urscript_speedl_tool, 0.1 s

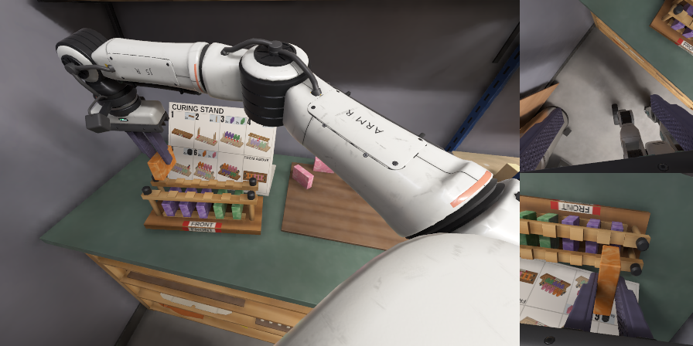R -263 308 428, 3 96 27, -100 0 9, 24. L -415 129 121, 0 100 0, 81 0 59, 128. Base. Head -36 40. Camera 533, 0 64 77, 100 0 0

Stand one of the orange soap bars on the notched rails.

speedl(in_tool([0.043, 0.031, 0.120, 0.05, -0.02, -0.09]), a=5) # right
rq_move(253) # right
speedl(in_tool([0.000, 0.000, 0.000, 0.00, 0.00, 0.00]), a=5) # left
rq_move(0) # left
set_base([0.000, 0.000, 0.00])
set_head([0.00, 0.00])
